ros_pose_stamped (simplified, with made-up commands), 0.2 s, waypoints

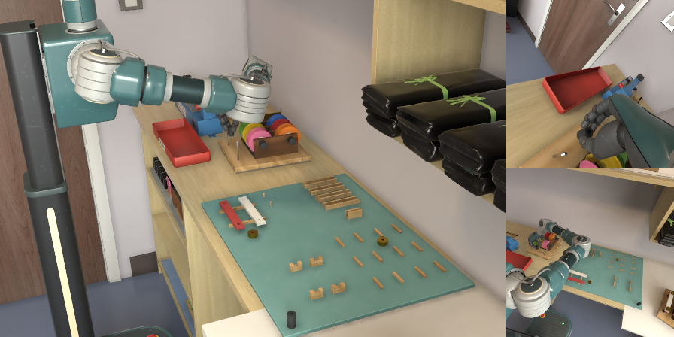R 457 184 118, 0 3 -100, -44 90 3, 9, tips 16 33 125, 24 57 125, 6 58 126, -10 43 56, -22 42 51. Base. Camera -57 -1569 833, 28 86 -43, 94 -33 -4
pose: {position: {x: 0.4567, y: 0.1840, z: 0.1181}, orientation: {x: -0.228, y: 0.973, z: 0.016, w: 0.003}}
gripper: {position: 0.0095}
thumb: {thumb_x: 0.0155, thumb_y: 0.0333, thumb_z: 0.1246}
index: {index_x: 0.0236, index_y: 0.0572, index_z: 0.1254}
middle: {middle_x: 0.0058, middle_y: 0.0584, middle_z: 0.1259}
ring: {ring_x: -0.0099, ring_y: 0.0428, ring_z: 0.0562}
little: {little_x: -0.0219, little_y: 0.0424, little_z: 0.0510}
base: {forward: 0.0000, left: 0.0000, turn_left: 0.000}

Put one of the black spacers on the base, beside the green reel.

pose: {position: {x: 0.4670, y: 0.2355, z: 0.1238}, orientation: {x: -0.229, y: 0.973, z: 0.021, w: 0.004}}
gripper: {position: 0.0000}
thumb: {thumb_x: 0.0169, thumb_y: 0.0462, thumb_z: 0.1211}
index: {index_x: 0.0225, index_y: 0.0516, index_z: 0.1236}
middle: {middle_x: 0.0054, middle_y: 0.0509, middle_z: 0.1220}
ring: {ring_x: -0.0100, ring_y: 0.0431, ring_z: 0.0561}
little: {little_x: -0.0213, little_y: 0.0416, little_z: 0.0517}
